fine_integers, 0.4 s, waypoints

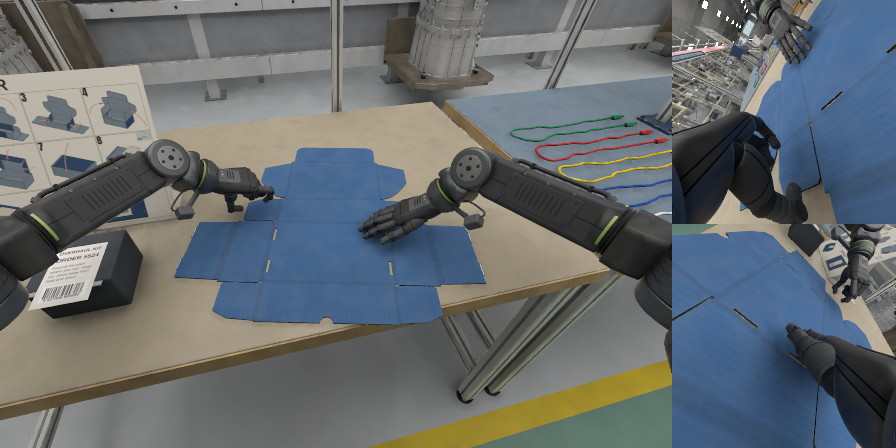R 565 -143 -10, 1 -4 -100, 13 99 -4, 27, tips 46 87 62, 23 121 80, 4 132 80, -15 123 80, -34 104 70. L 645 177 17, 30 -12 -95, -25 95 -20, 28, tips 13 -11 90, 13 -67 91, 5 -36 62, -8 -34 56, -18 -33 50. Base. Head 0 45. Camera 130 -1 472, 71 0 -70, 0 -100 0
56480,-14324,-1005,2012,31206,-650,2711,4639,8711,6233,2257,12142,8015,357,13223,8032,-1506,12275,8019,-3369,10431,7049,64548,17705,1747,-4103,28228,-2333,2839,1324,-1091,9048,1293,-6746,9144,544,-3634,6237,-829,-3374,5604,-1814,-3284,4983,0,0,0,16,7813

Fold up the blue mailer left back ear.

56352,-14458,-2542,1962,31380,-2130,1211,4692,8706,6185,2152,11257,8895,367,11154,10110,-1496,11959,8429,-3364,10426,7075,64717,17662,28,-3918,28329,-2353,2859,1316,-1076,9024,1252,-6735,9143,544,-3632,6171,-833,-3376,5614,-1795,-3285,4968,-3,-7,-1,21,7813
